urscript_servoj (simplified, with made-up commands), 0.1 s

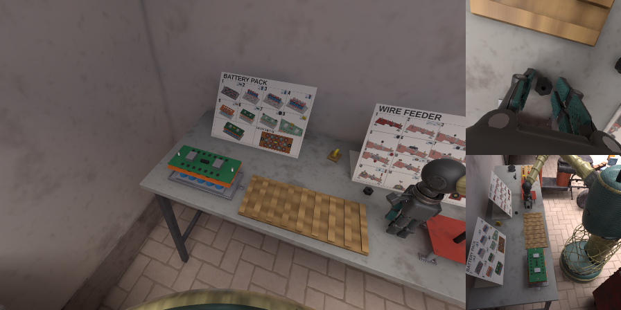R joints 130 66 28 120 93 62 -34, 591 -418 29, -1 0 -100, 98 -19 -1, 43. Torso joints 634. Base. Camera 131 17 668, 71 16 -68, 21 -98 0
servoj([2.2774, 1.1458, 0.4885, 2.0877, 1.6171, 1.0858, -0.5976])
rq_move(158)
set_torso([0.634])
set_base([0.000, 0.000, 0.0000])

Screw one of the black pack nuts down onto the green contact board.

servoj([2.2773, 1.1455, 0.4887, 2.0860, 1.6193, 1.0867, -0.5998])
rq_move(233)
